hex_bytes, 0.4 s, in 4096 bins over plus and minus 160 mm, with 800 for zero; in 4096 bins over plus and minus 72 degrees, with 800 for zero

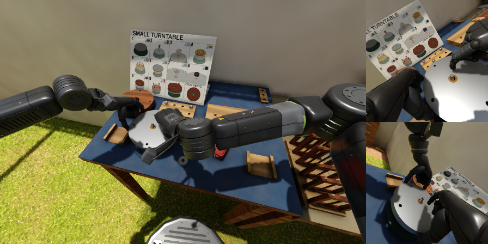R -73 382 289, -17 94 29, -50 -33 80, 53, tips 10 -2 123, 15 89 124, 6 44 74, -10 40 66, -21 39 60. L -187 396 350, 19 98 -9, -44 0 -90, 51, tips 9 -3 124, 11 -94 124, 7 -43 74, -10 -40 66, -22 -39 60. Base. Head 6 40. Camera 465, -1 76 65, 100 1 0

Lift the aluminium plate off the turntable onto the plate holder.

80C81A80980080080096781A8397FC80080080080080080080080080080080080082880D8027F78027FAA347F77A37FE7FB83E8048008007D88008007D980B8007D8800800800800800
